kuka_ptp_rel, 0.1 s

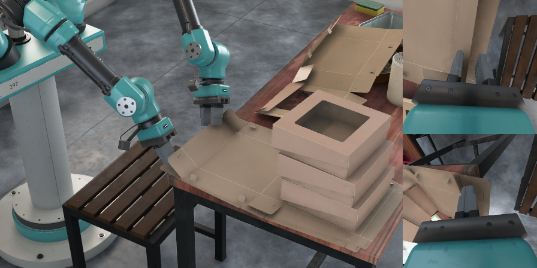R joints 1 61 74 131 -19 122, 803 -147 788, 52 3 -86, -85 -6 -52, 0. L joints -9 63 74 18 21 78, 791 48 796, 36 -48 -80, -92 -6 -38, 26. Camera 1794 -1167 1835, -54 63 -57, 77 64 -2

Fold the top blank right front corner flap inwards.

R: PTP_REL {A1 -0.19, A2 -0.07, A3 -0.91, A4 1.75, A5 -0.78, A6 -1.73}
R: GRIP(0.2)
L: GRIP(26.0)
